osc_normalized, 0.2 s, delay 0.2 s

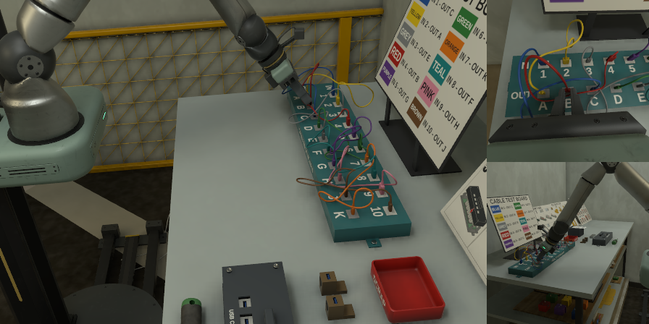R 646 128 57, 59 -7 -80, -1 -100 9, 10. Camera 432 -1040 656, 3 83 -55, 100 -7 -5

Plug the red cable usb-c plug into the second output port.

[0.002, -0.016, -0.010, 0.063, 0.005, -0.005, 0.99]
